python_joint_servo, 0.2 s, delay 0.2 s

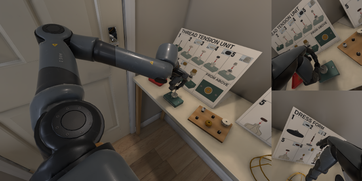R joints 95 67 -66 94 -108 95 -107, 592 -162 227, 0 0 -100, 88 -48 0, 96, tips 17 -13 122, 29 106 123, 6 107 125, -18 107 121. L joints 76 97 -81 132 63 -53 63, 549 262 85, -1 -1 -100, -100 4 1, 6, tips 17 -31 107, 25 -62 109, 6 -45 64, -14 -42 56. Torso joints 470. Camera 106 63 471, 49 55 -67, 75 -66 0
right.servo_j([1.657, 1.169, -1.151, 1.644, -1.893, 1.663, -1.862])
right.gripper.move(0.096)
right.move_thumb(0.017, -0.013, 0.122)
right.move_index(0.029, 0.106, 0.123)
right.move_middle(0.006, 0.107, 0.125)
right.move_ring(-0.018, 0.107, 0.121)
left.servo_j([1.318, 1.699, -1.408, 2.301, 1.100, -0.922, 1.095])
left.gripper.move(0.006)
left.move_thumb(0.017, -0.031, 0.107)
left.move_index(0.025, -0.062, 0.109)
left.move_middle(0.006, -0.045, 0.064)
left.move_ring(-0.014, -0.042, 0.056)
torso.move(0.470)

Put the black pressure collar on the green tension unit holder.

left.servo_j([1.296, 1.691, -1.418, 2.299, 1.064, -0.906, 1.114])
left.gripper.move(0.000)
left.move_thumb(0.018, -0.035, 0.106)
left.move_index(0.025, -0.056, 0.106)
left.move_ring(-0.013, -0.042, 0.056)
